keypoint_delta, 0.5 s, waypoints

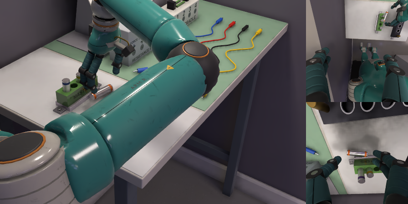R -105 553 856, -8 99 9, -59 2 -81, 76, tips 0 -47 145, 12 46 146, -12 46 147. L -373 246 846, 0 100 0, 83 0 -55, 126, tips 0 75 145, 12 -74 147, -12 -74 147. Camera 612, 2 59 81, 100 -3 0

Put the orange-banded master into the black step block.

R500539500502500504497501497t500500500i500500500m500500500 L500499500
